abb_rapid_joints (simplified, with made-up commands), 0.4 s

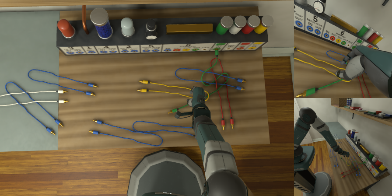R joints -5 31 127 -19 18, 564 71 96, 8 19 -98, 99 -15 5, 13, tips 15 27 124, 15 67 125, 7 43 74. Torso joints 710. Base. Camera 366 235 1276, 13 2 -99, 19 -98 1
MoveAbsJ [-5.3,30.9,126.9,-19.1,17.6], v10, fine, tool0;
g_MoveTo 13.4;
Set_thumb [14.9,26.6,124.2];
Set_index [15.3,66.8,125.3];
Set_middle [6.6,43.1,74.4];
Set_torso [710.0];
Set_base [0.0,0.0,0.0];

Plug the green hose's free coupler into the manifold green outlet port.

MoveAbsJ [-13.5,31.4,134.2,-26.2,-8.4], v200, fine, tool0;
g_MoveTo 14.0;
Set_thumb [15.7,26.0,123.9];
Set_index [15.2,66.8,125.3];
Set_middle [6.6,43.1,74.5];
